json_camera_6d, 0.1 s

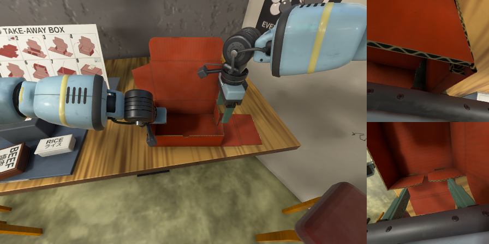R 134 -40 502, -2 65 76, -3 -76 65, 76. L -112 -4 569, -1 16 99, -100 0 -1, 9. Base. Head 0 50. Camera 456, 0 -64 -77
{"right": {"position": [0.134, -0.040, 0.502], "rotation": [-1.000, 0.009, -0.029, -0.026, -0.759, 0.651], "gripper": 0.076}, "left": {"position": [-0.112, -0.004, 0.569], "rotation": [0.000, 0.987, -0.159, -1.000, -0.001, -0.010], "gripper": 0.009}, "base": [0.000, 0.000, 0.000], "head": [0.001, 0.874]}

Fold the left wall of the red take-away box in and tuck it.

{"right": {"position": [0.178, -0.043, 0.499], "rotation": [-0.999, 0.016, -0.034, -0.034, -0.759, 0.650], "gripper": 0.036}, "left": {"position": [-0.111, 0.000, 0.574], "rotation": [-0.002, 0.990, -0.140, -1.000, -0.003, -0.007], "gripper": 0.000}, "base": [0.000, 0.000, 0.000], "head": [0.000, 0.874]}
